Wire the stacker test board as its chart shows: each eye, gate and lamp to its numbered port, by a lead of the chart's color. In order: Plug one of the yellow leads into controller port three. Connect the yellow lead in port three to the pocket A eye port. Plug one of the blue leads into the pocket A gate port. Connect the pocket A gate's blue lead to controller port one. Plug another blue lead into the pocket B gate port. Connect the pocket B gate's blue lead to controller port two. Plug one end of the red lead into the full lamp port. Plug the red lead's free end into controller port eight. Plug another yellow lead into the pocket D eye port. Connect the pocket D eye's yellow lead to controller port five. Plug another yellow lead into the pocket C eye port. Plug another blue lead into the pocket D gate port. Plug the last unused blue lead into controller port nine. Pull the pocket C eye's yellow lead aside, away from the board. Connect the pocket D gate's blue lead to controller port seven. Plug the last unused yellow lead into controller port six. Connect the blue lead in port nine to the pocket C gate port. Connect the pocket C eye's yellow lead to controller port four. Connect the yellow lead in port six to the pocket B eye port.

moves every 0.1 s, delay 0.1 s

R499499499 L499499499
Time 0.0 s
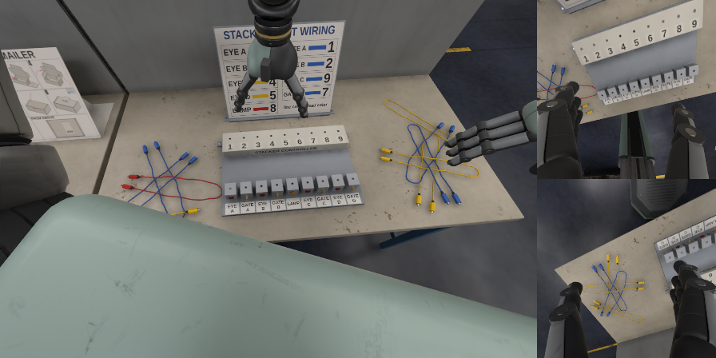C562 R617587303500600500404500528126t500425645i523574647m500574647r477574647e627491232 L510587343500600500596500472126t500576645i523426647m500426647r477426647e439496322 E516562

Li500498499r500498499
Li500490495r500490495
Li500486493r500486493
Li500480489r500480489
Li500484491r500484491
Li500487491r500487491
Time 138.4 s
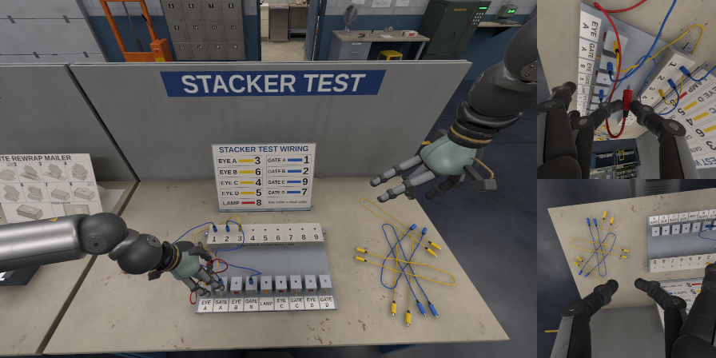C545 R594591327500600500400500500023t500479645i523603629m500519646r477603629e624497261 L468653316540586531465482592008t500514644i523423645m500488646r477422645e371568274 E500545

L551501492501499483500
L552503492501499483500
L550509493501499482500
L544518493500499483500e516535506
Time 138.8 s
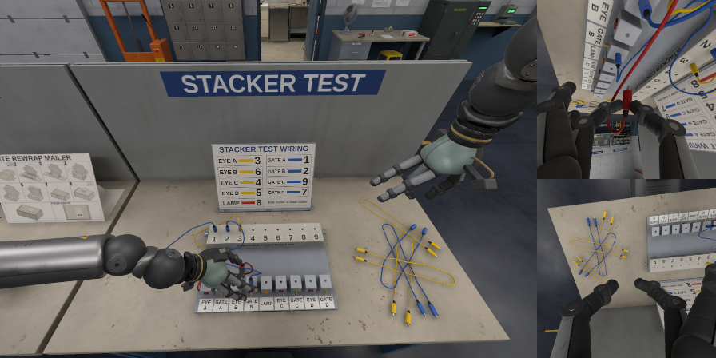C545 R594591327500600500400500500023t500479645i523603629m500519646r477603629e624497261 L489654314557575533460490591008t500514644i523423645m500488646r477422645e374576278 E500545

L529532494500499485500e515534501
L513542497501500489500
L503539498501500494500
L499528498
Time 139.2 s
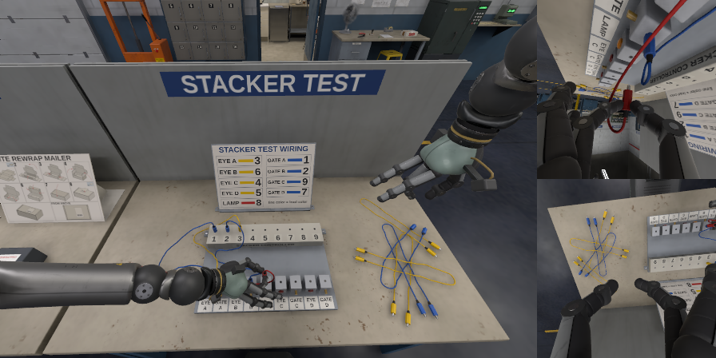C545 R594591327500600500400500500023t500479645i523603629m500519646r477603629e624497261 L502665312572561533458499591008t500514644i523423645m500488646r477422645e380590278 E500545

L498515498t500486494m500521490
Lt500491497m500514494
L499501499t500492497m500512495
Lt500493497m500511495
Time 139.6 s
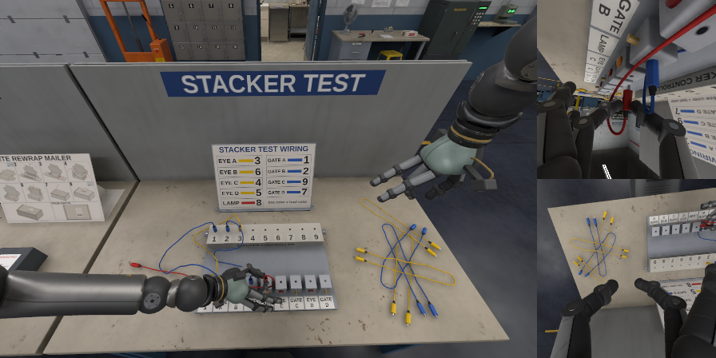C545 R594591327500600500400500500023t500479645i523603629m500519646r477603629e624497261 L503673312573560534458500591008t500514645i523423645m500488646r477422645e382594278 E500545

hold
hold
L500503502498500500500
L501506504495500500500
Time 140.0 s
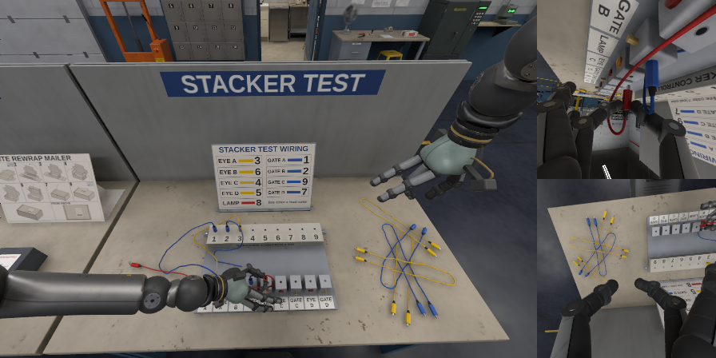C545 R594591327500600500400500500023t500479645i523603629m500519646r477603629e624497261 L502673312572560533458500591009t500514645i523423645m500488646r477422645e383594278 E500545

L501508504
L500508502498500500500
L499507499t500492497m500513495
L499506499t500490497m500515494
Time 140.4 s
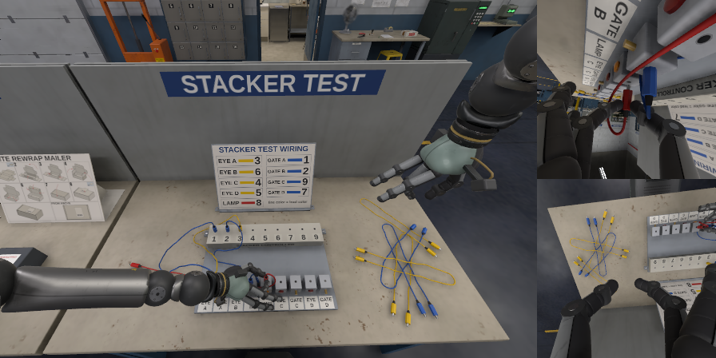C545 R594591327500600500400500500023t500479645i523603629m500519646r477603629e624497261 L503676313572562531458504591009t500514645i523423645m500488646r477422645e384595280 E500545

Lt500492497m500513495
hold
Lt500491496m500515494
Lt500489495m500517492
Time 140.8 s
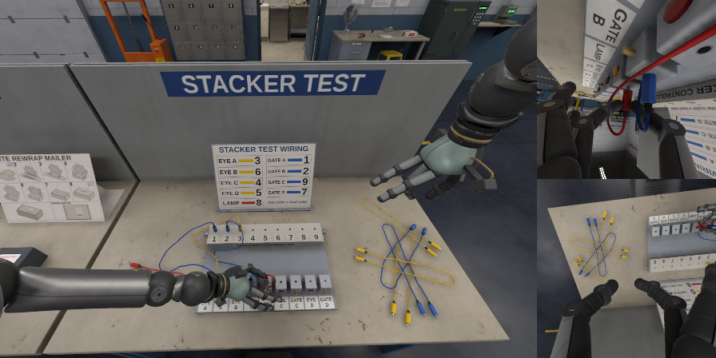C545 R594591327500600500400500500023t500479645i523603629m500519646r477603629e624497262 L503678314572562530458504591008t500514645i523423645m500488646r477422645e384596280 E500545

Lt500488495m500520491
Lt500486494m500522490
Lt500485493m500524488
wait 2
L500501499t500482491i500499500m500527485r500499500
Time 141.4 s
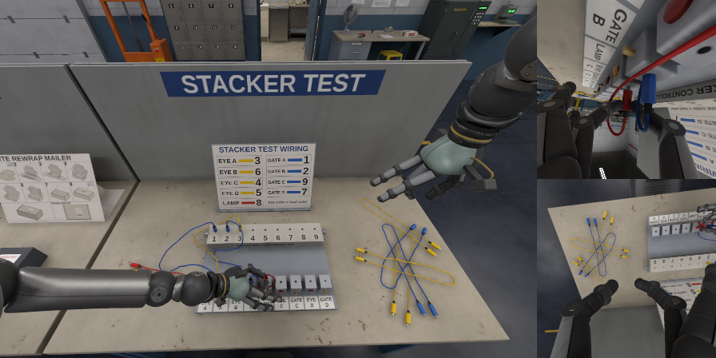C545 R594591327500600500400500500023t500479645i523603629m500519646r477603629e624497262 L503678313572562530458504591008t500513644i523423645m500488646r477422645e384596280 E500545

L500502499t500478488m500534479
L500504499t500477488m500535479
L500505499m500535478r500501500
L500506499i500501500
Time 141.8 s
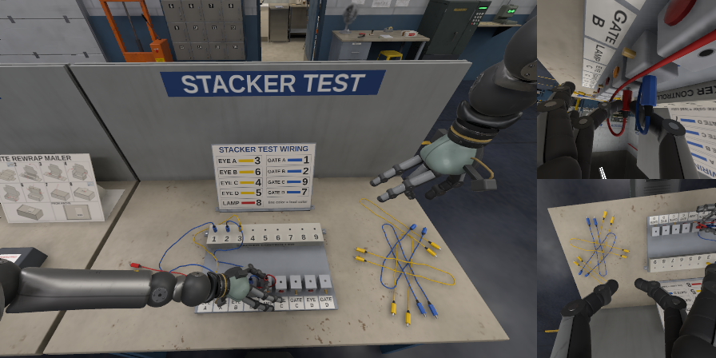C545 R594591327500600500400500500023t500479645i523603629m500519646r477603629e624497262 L503679314573562531458504591007t500513644i523422645m500488646r477422645e385596280 E500545

L500508499499500500500
L500510499
L501510499
L501509499
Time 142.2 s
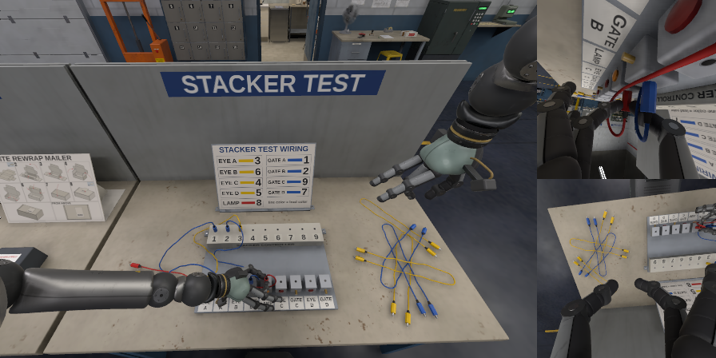C545 R594591327500600500400500500023t500479645i523603629m500519646r477603629e624497262 L503680314573561530458505591007t500512644i523423645m500488646r477423645e385597280 E500545

L501509499500500501500
hold
hold
hold
L500504499t500480490i500497499m500532482r500497499
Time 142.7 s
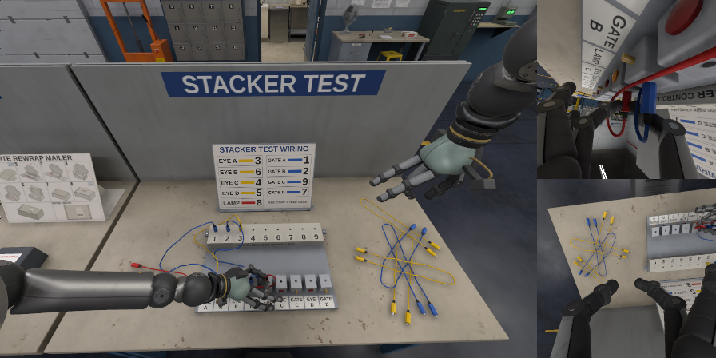C545 R594591327500600500400500500023t500479645i523603629m500519646r477603629e624497263 L504680314574560531458505591006t500512644i523423645m500488646r477423645e386597280 E500545

L499500499t500491496i500489495m500517492r500489495
L500499500t500504500i500479488m500499499r500480488
Lt500509501m500493500r500482488
Lt500510501i500485488m500492500r500487491
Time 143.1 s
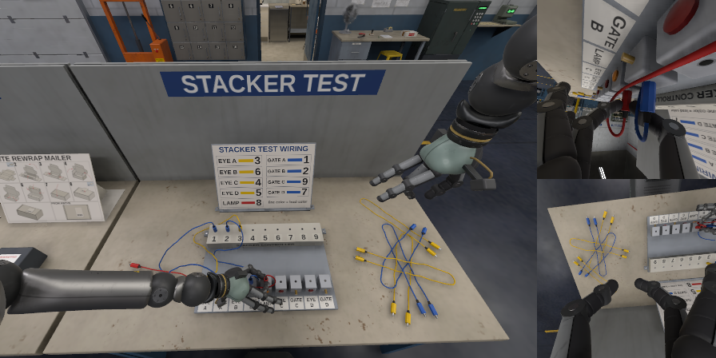C545 R594591327500600500400500500023t500479645i523603629m500519646r477603629e624497262 L503680314573562530458505591009t500513644i523413641m500487646r477413641e385597279 E500545

Lt500509501i500493494m500493501r500491493
Lt500504501m500496501
L499498498t500501501m500499501
L490497494498500504500t500499500i500496496m500501500
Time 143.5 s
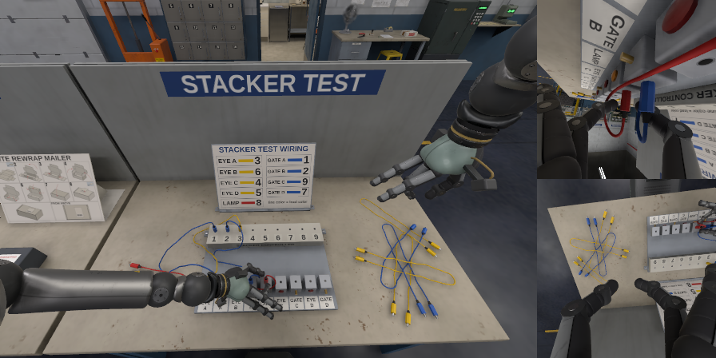C545 R594591327500600500400500500023t500479645i523603629m500519646r477603629e624497261 L503680314573562530458505591025t500522645i523401633m500480646r477399630e385597279 E500545

L480495490496500508500e490483501
L475490488495500512500
L476484489494500515500
L481476491493500515500
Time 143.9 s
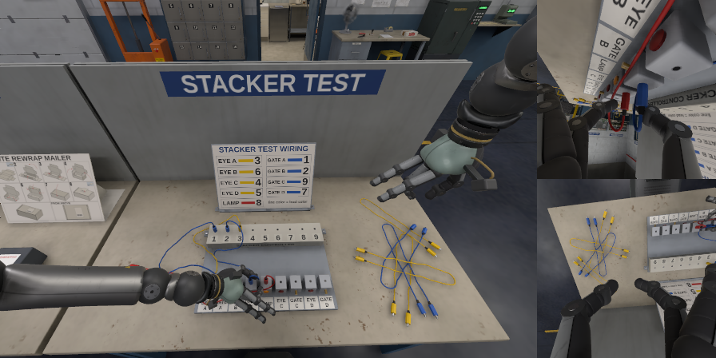C545 R594591327500600500400500500023t500479645i523603629m500519646r477603629e624497261 L495676311564572527457504590026t500524646i523401633m500480646r477398629e380588280 E500545

L486469493495501514500t500496499
L486460499499502513500t500496499
L480457503502503513500t500498500e499466516
L468466507503504513500e496465507
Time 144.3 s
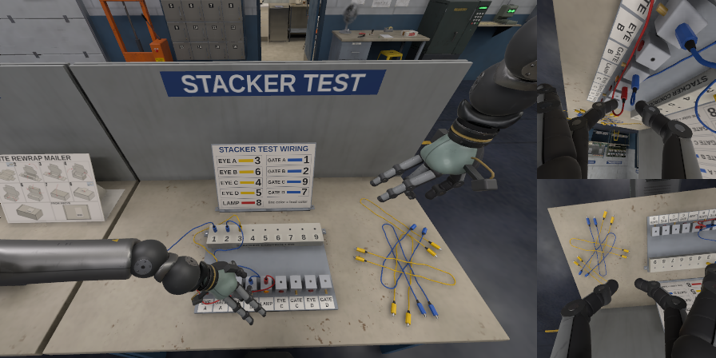C545 R594591327500600500400500500023t500479645i523603629m500519646r477603629e624497261 L489665309550584522458501591024t500521645i523401633m500480646r477398629e380579285 E500545

L458480509503506514500
L452491510503506515500t500501500
L450496510503506515500
L449499510503506516500
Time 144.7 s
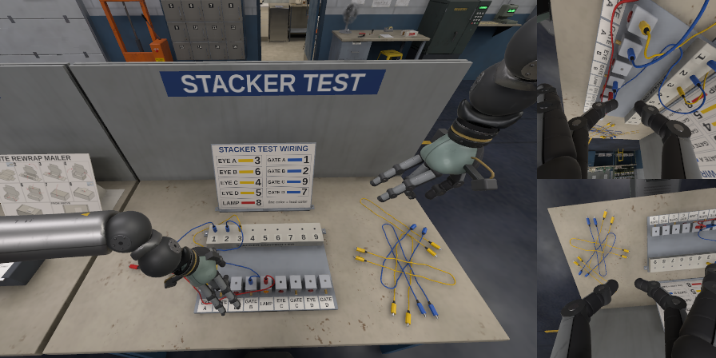C545 R594591327500600500400500500023t500479645i523603629m500519646r477603629e624497261 L471655312533591524466488593023t500521645i523401633m500480646r477398629e376567283 E500545

L449500510502506516500
L449500510502507516500e494488490
L451499510501507515500
L451499510501506515500
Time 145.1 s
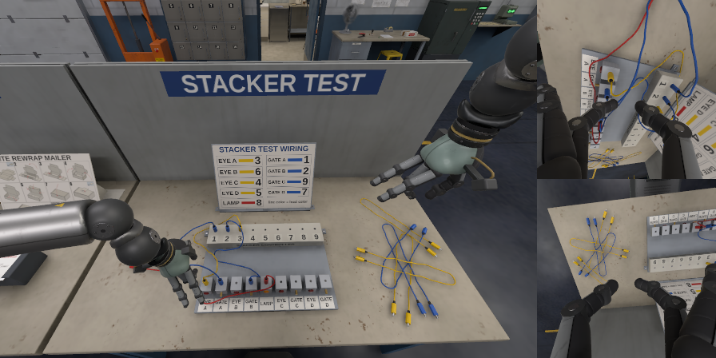C545 R594591327500600500400500500023t500479645i523603629m500519646r477603629e624497261 L449655317514596525479478595024t500522645i523401633m500480646r477398629e372562277 E500545

L449500509500506515500
L449500509500506515500
L450500510500506516500
L450500510499506516500
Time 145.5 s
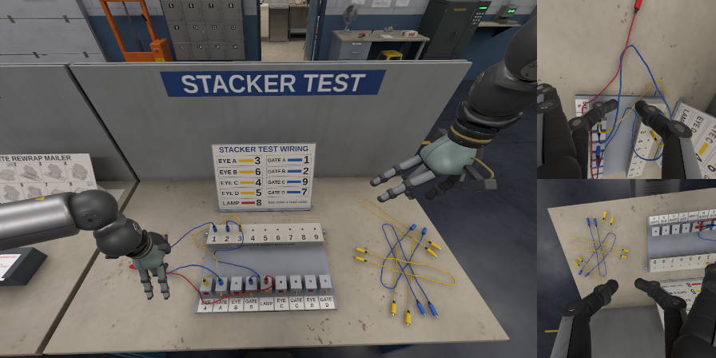C545 R594591327500600500400500500023t500479645i523603629m500519646r477603629e624497261 L423655323493597525496475597024t500522645i523401633m500480646r477398629e368559271 E500545

L451500510498506515500e498495498
L449500510498506516500
L451500510498506516500
L452506509497506515500
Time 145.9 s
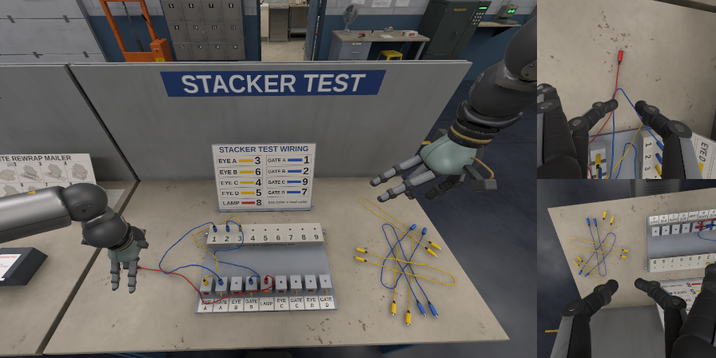C545 R594591327500600500400500500023t500479645i523603629m500519646r477603629e624497261 L404655327475594524509478597024t500522645i523401633m500480646r477398629e367558269 E500545

L456515508497506515500
L471531505496506515500
L487545502496506516500e521520538
L497550500496505515500e527524544
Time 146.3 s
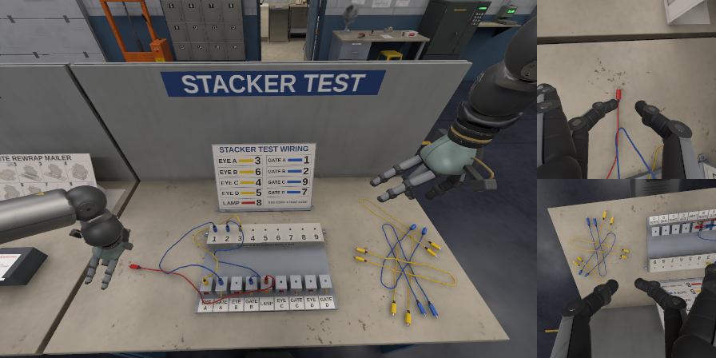C545 R594591327500600500400500500023t500479645i523603629m500519646r477603629e625497262 L386662331457588522522486597024t500522645i523401633m500480646r477398629e369561273 E500545

L501546500497504513500
L502535499498503508500
L502525498499502504500
L501512497
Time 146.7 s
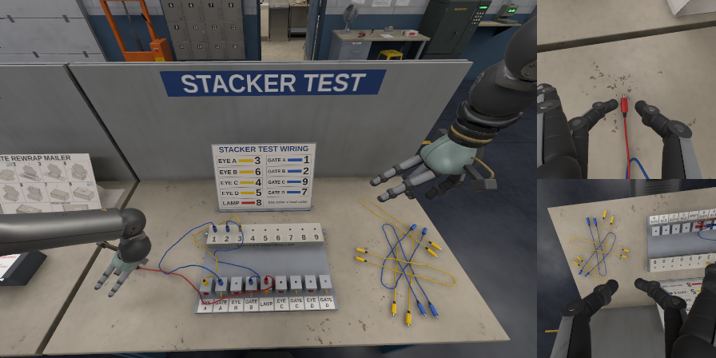C545 R594591327500600500400500500023t500479645i523603629m500519646r477603629e624497260 L384683331443579521530497595024t500522645i523401633m500480646r477398629e381573288 E500545

hold
L500500499500500500500
hold
hold
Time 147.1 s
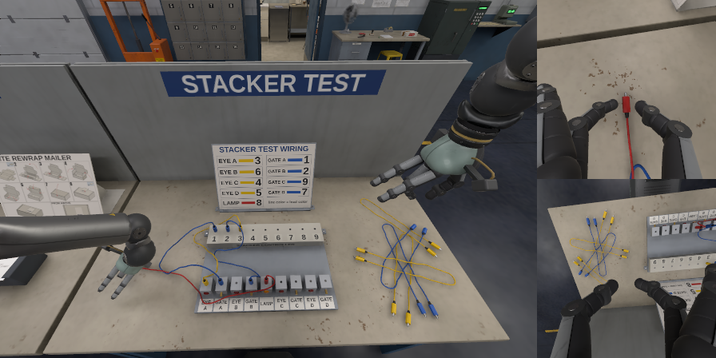C545 R594591327500600500400500500023t500479645i523603629m500519646r477603629e625497261 L385685331442579521530497595024t500522645i523401633m500480646r477398629e382574289 E500545

hold
hold
hold
L502506499500495500500
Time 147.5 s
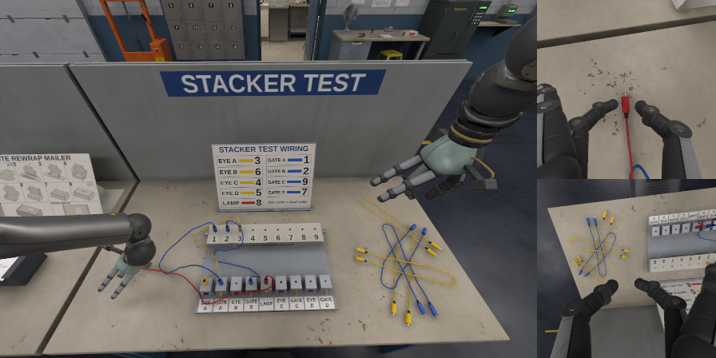C545 R594591327500600500400500500023t500479645i523603629m500519646r477603629e624497261 L384685331442579521530497595024t500522645i523401633m500480646r477398629e382574289 E500545

L503514500500491500500
L503517501500492500500
L502517501500494500500
L501515500
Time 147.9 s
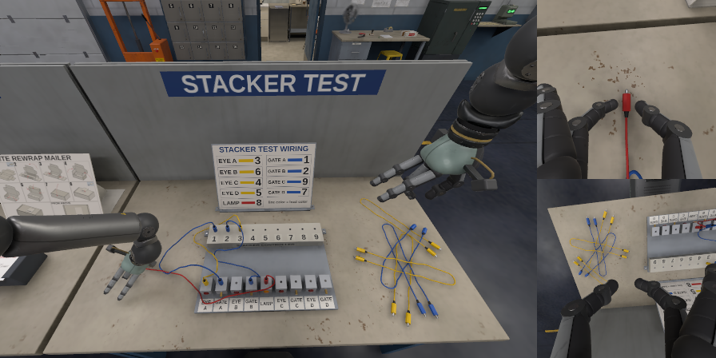C545 R594591327500600500400500500023t500479645i523603629m500519646r477603629e624497261 L385690331441579515521497598024t500522645i523401633m500480646r477398629e386578292 E500545

L500513499500499500500
L499507498
L500504498
hold
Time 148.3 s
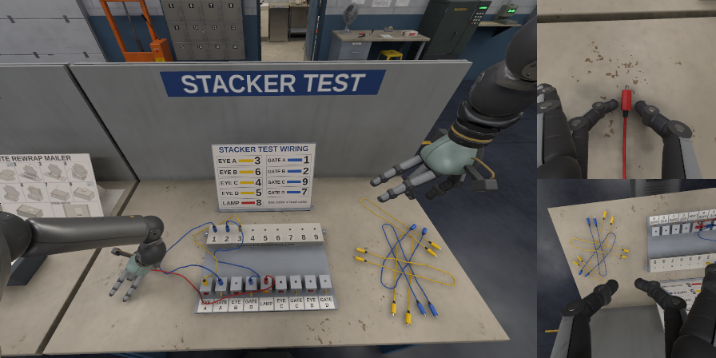C545 R594591327500600500400500500023t500479645i523603629m500519646r477603629e624497261 L385695332440579513518497598023t500522645i523401633m500481646r477398629e388582294 E500545

Lm500500501
hold
hold
Lt500499500
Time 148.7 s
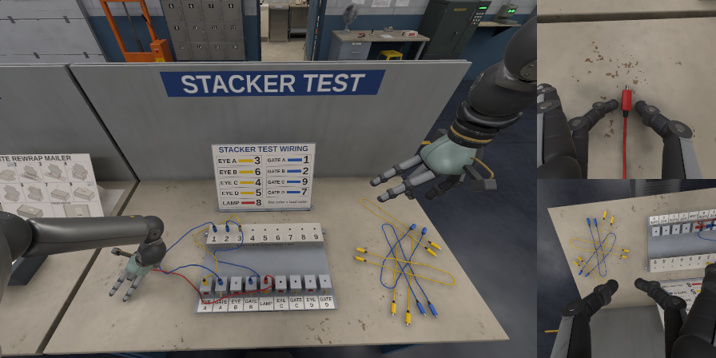C545 R594591327500600500400500500023t500479645i523603629m500519646r477603629e624497262 L385695332440579513518497598023t500521645i523401633m500481646r477398629e388582294 E500545

hold
Lm500501501
Lt500496500m500504500
hold
Lt500495500
Lt500495500m500504500
Lt500495500m500504500
Lt500495500m500504500
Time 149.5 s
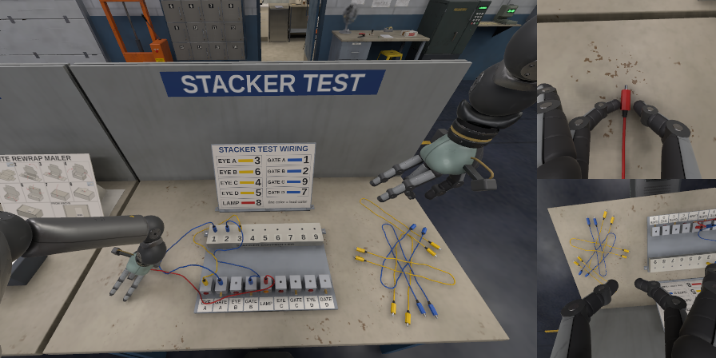C545 R594591327500600500400500500023t500479645i523603629m500519646r477603629e624497262 L385695332440579514518497598018t500519645i523401633m500484646r477397629e388582294 E500545

Lt500495500m500504501
Lt500494500m500504501
L499504496m500505500
Lt500497499m500502499
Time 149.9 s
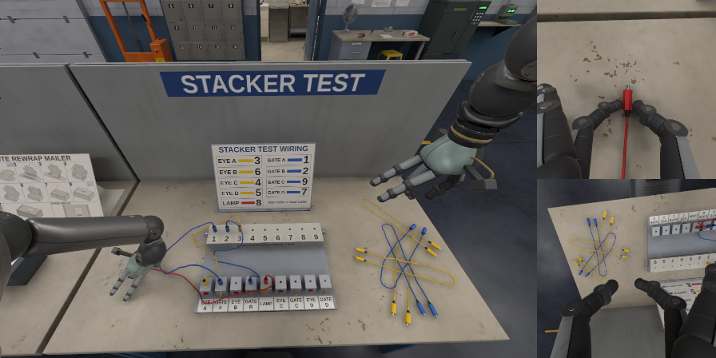C545 R594591327500600500400500500023t500479645i523603629m500519646r477603629e624497261 L385695332440579514518496598012t500517646i523401633m500487647r477397628e388582294 E500545

Lt500492496i500498498m500511495r500503503
Lt500486493i500501500m500520490r500506505
Lt500482492i500504503m500525487
Li500505504m500523488r500506505
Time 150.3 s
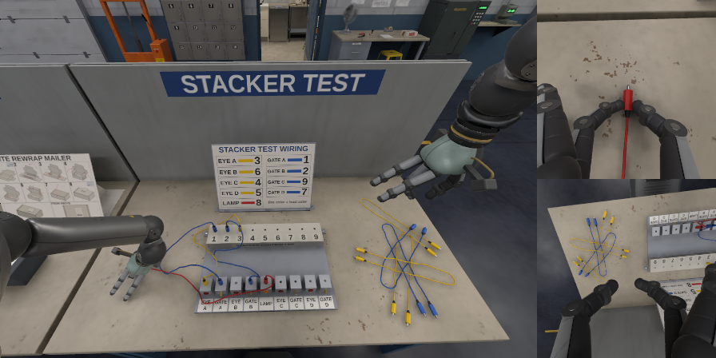C545 R594591327500600500400500500023t500479645i523603629m500519646r477603629e624497261 L385695332440579514518497598009t500516645i523404635m500490646r477398629e388582294 E500545

Li500504503r500506505
L499504497500500500500r500506505
Li500502501
Lr500506505
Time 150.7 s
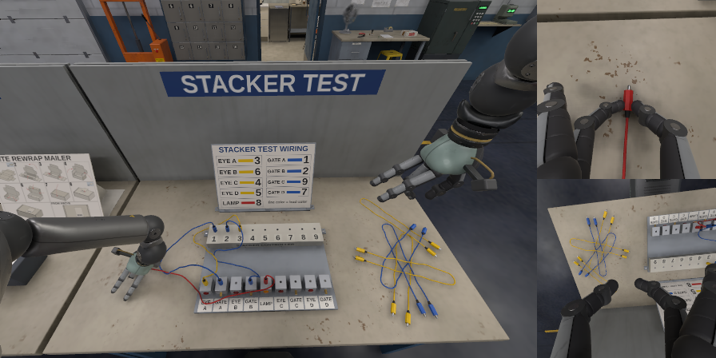C545 R594591327500600500400500500023t500479645i523603629m500519646r477603629e624497261 L385695332440579513518497598008t500516645i523410639m500490646r477399630e389582294 E500545

L500501497i500502501
L502490497501500498500i500504502
L506477500502500496500i500505503r500506505
L516464503503499493500t500486494i500505503m500520490r500506505
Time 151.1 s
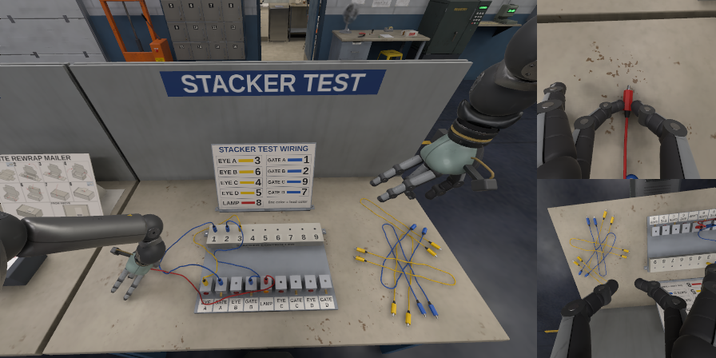C545 R594591327500600500400500500023t500479645i523603629m500519646r477603629e625497261 L387690331442580514518496598008t500515645i523414641m500490646r477404635e386578292 E500545

L527458504504498490500t500491497i500505503m500512495r500507505e485475493
L534458505505498487500t500492497m500511495r500507505e489475494
L539460507505498486500t500490496i500502501m500514493e491478495
L539462507504498486500t500488495m500517492r500505503e496474500
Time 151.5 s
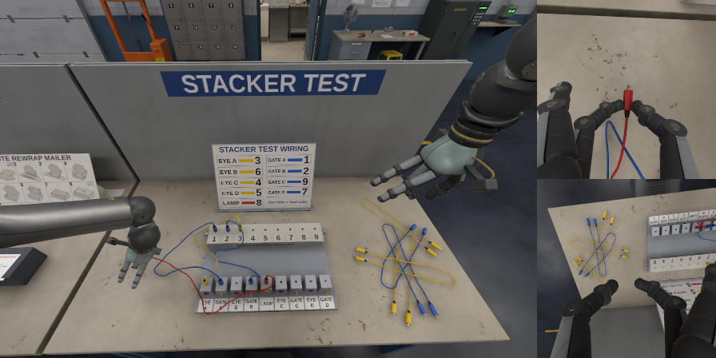C545 R594591327500600500400500500023t500479645i523603629m500519646r477603629e624497261 L399675334455587518514487598009t500516645i523418644m500489646r477410639e381570290 E500545

L538463508503498486500t500486495m500519491r500503502e497474501
L541463508503497486500t500485494m500521489e499475503
L542467508503497486500t500484493m500524488r500502501e501480504
L546475509503497485500t500486494m500520490r500501500e505485506
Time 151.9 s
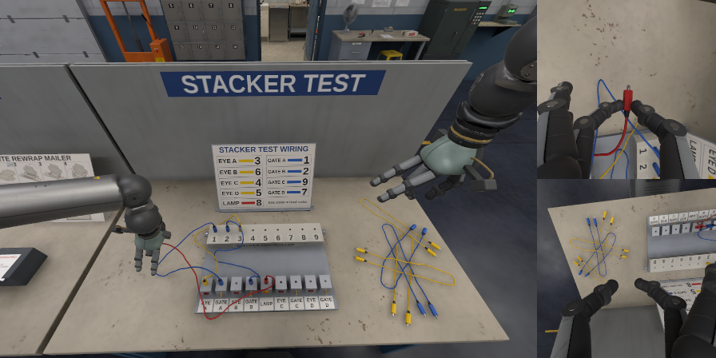C545 R594591327500600500400500500023t500479645i523603629m500519646r477603629e624497261 L419658338476594522506479598008t500515645i523419644m500489646r477414642e380557290 E500545

L549484509503498485500t500485493m500523488
L552492510503498485500t500490496i500501500m500516493r500502501
L552498510502497486500t500492497m500513494r500504502
L552499510502497486500t500493498m500511496
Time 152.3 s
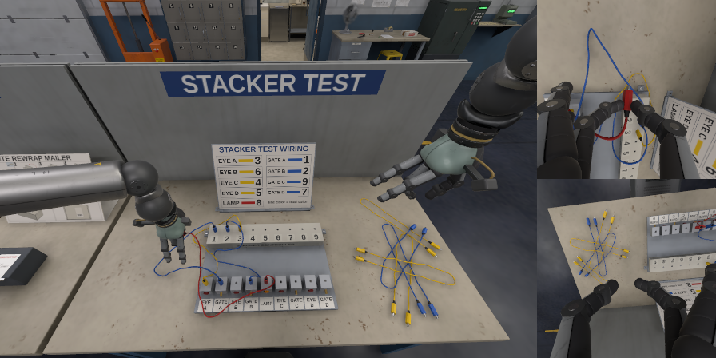C545 R594591327500600500400500500023t500479645i523603629m500519646r477603629e624497261 L442653343496597525497475597008t500515645i523420644m500489646r477416643e383557294 E500545

L553500510502498485500i500502501m500511495
L552500510502498485500t500492497i500503501m500512495r500503501
L552499510501497485500t500490496m500515493
L553499510501497485500t500488495m500518492r500502501
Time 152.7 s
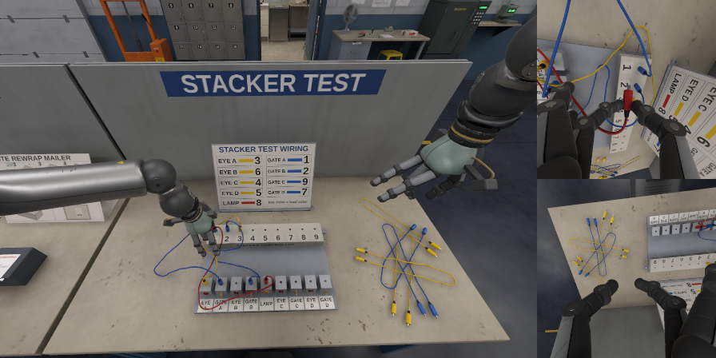C545 R594591327500600500400500500023t500479645i523603629m500519646r477603629e624497261 L463653347513595527489474596009t500515645i523422645m500489646r477420644e388560298 E500545

L552500510501498485500t500490496m500515493r500502501
L552500510500498485500t500488495m500518492
L552500510500498485500t500486494m500520490
L553500510500498484500t500485493m500523488
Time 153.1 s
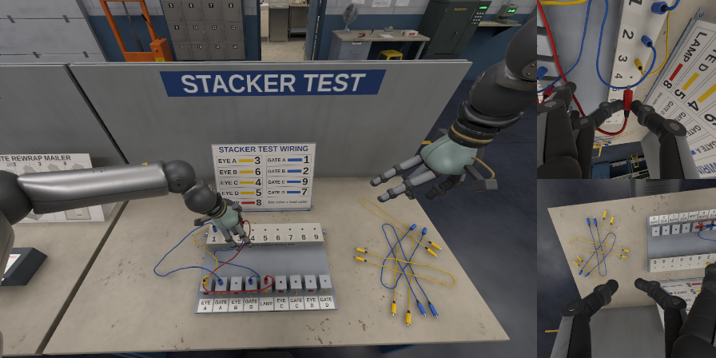C545 R594591327500600500400500500023t500479645i523603629m500519646r477603629e624497261 L489653352535589528479479595008t500515645i523423645m500489646r477422645e397568304 E500545

L553500510500498484500t500486494m500520490e520517510
L551500510500498485500t500485494m500522489
L552500510499498485500t500487494m500520490
L552499510499499485500t500492497m500513495r500501500
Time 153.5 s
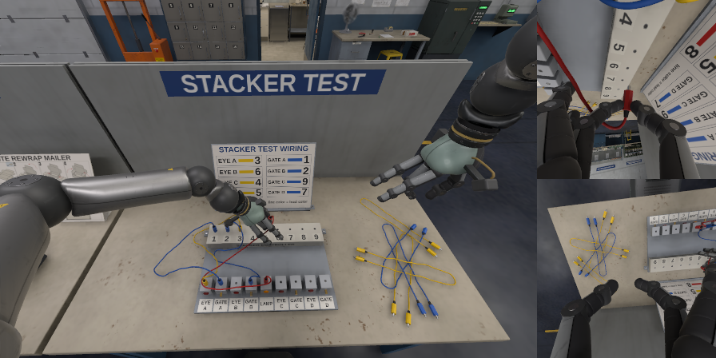C545 R594591327500600500400500500023t500479645i523603629m500519646r477603629e624497261 L513654357554580528472486595008t500514644i523423645m500489646r477422645e406576309 E500545

L553500510499499485500
L551506510498498485500t500490496m500516493
L548514510498498485500t500490496m500517492r500499500e532527503
L531530505498499488500t500490496m500514493
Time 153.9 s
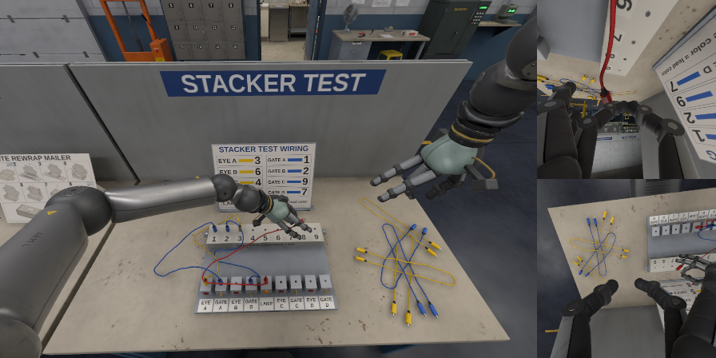C545 R594591327500600500400500500023t500479645i523603629m500519646r477603629e624497261 L535656361570567526469496595000t500510643i523423645m500497644r477423645e419587311 E500545

L515542501499500490500t500503502i500475484m500496503r500475484
L503539499500500494500t500500502m500499503r500475484
L498528498t500499502
L497515498t500497501i500491493
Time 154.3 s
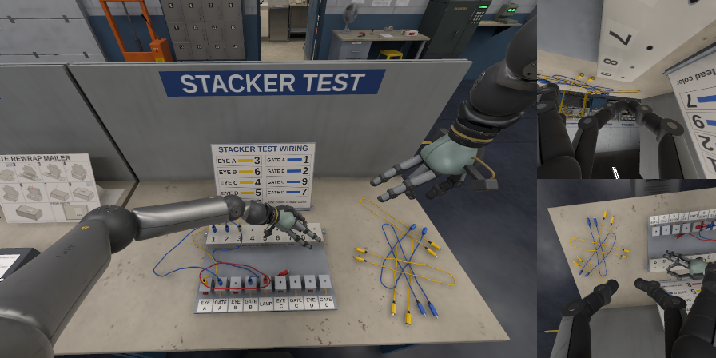C545 R594591327500600500400500500023t500479645i523603629m500519646r477603629e624497261 L540671362576560525468500595000t500511645i523401632m500494647r477400631e424598307 E500545

Lt500495500
Lt500495498i500499500m500508497
Lt500492496i500506505m500514493r500504504
L499494499t500495497i500506505m500511495r500506505
